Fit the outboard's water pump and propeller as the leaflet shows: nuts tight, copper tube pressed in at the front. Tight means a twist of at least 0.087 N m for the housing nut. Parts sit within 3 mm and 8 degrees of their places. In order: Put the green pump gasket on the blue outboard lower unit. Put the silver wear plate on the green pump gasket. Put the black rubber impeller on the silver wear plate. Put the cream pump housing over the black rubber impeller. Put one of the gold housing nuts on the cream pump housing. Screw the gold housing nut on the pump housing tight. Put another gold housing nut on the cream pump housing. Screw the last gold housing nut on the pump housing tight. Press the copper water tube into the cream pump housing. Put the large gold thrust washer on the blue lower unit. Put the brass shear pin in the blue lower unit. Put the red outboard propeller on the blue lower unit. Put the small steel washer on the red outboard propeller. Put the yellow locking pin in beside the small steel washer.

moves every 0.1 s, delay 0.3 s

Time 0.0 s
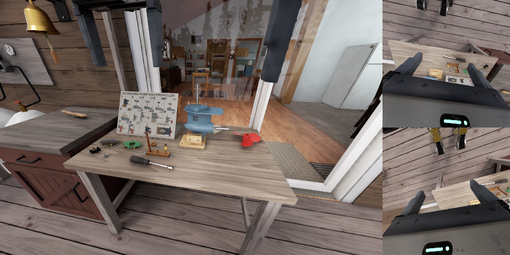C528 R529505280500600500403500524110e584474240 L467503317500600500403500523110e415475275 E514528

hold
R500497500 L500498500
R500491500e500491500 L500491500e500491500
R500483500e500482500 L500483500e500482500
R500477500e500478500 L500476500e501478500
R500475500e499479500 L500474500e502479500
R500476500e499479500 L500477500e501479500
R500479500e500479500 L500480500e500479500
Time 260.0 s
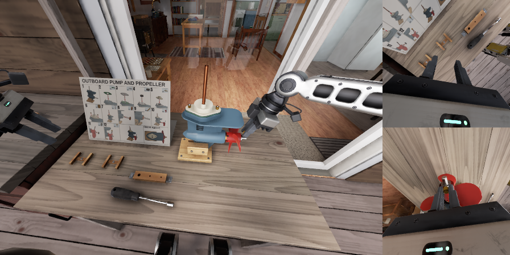C545 R547593336473596505490503401013e608530278 L395573314531594514542500409042e367537237 E505545

R501504501
R501505500
hold
R500505500
hold
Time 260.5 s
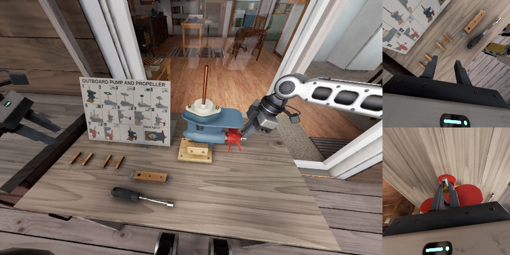C545 R547594336472596505490503401013e608531278 L395573314531594514542500409042e367537237 E505545

hold
R500504499499500500500
hold
R500500501500500500500
hold
hold
R500501500
hold
R500501500500500500513
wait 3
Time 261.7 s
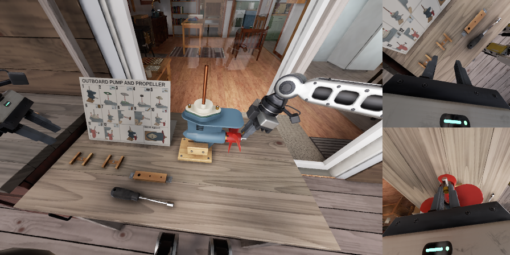C545 R547594336472596506490503401013e609531278 L395573314531594514542500409042e367537237 E505545

hold
hold
R503490500
R506479499500500500540
R509469498500500500540
R511463497500500500540
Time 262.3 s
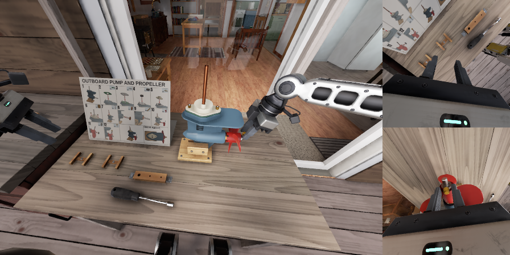C545 R547595336472596505490503401026e608531278 L395573314531594514542500409042e367537237 E505545

R512460497500500500540
R511461498500500500540e504483492
R509467499500500500540
R507475499500500500540
R504487499
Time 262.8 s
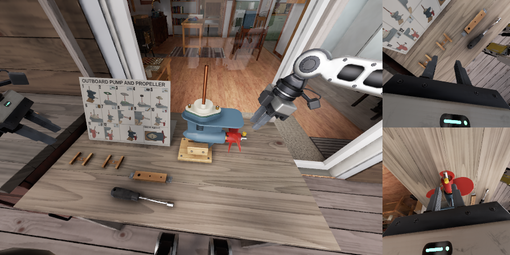C545 R552578335472596506490503401026e611526274 L395573314531594514542500409042e367537237 E505545

hold
hold
hold
hold
hold
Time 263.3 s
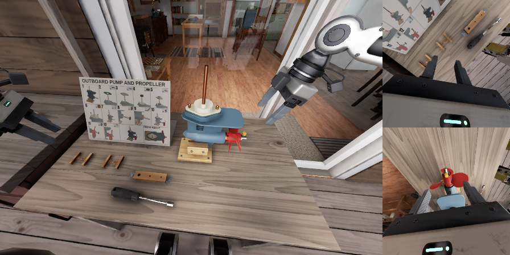C545 R555567334472596506490503401080e612521272 L395573314531594514542500409042e367537237 E505545

hold
hold
hold
hold
hold
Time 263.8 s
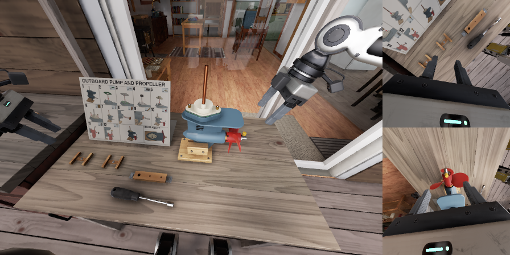C545 R555567335472596506490503401080e612521272 L395573314531594514542500409042e367537237 E505545

hold
hold
hold
hold
hold
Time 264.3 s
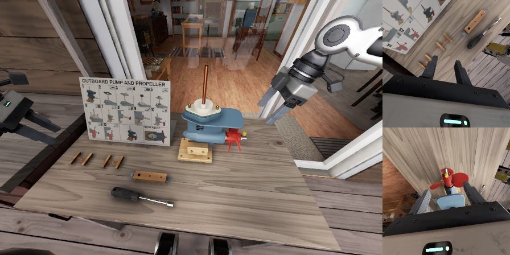C545 R555567335472596506490503401080e612521272 L395573314531594514542500409042e367537237 E505545

done
